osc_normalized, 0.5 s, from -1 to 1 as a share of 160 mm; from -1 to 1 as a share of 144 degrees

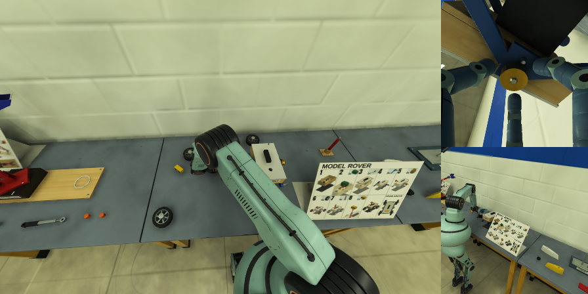R 435 37 127, -1 -100 0, 100 -1 -4, 48, tips 0 -32 146, 28 16 147, -27 16 147. Base. Camera 44 204 767, 62 -4 -78, -7 -100 0

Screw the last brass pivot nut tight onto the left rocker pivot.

[0.003, -0.015, 0.000, 0.000, 0.000, 0.000, 0.48, 0.000, 0.033, -0.001, -0.034, -0.018, 0.002, 0.024, -0.018, 0.000, 0.000, 0.000, 0.000]
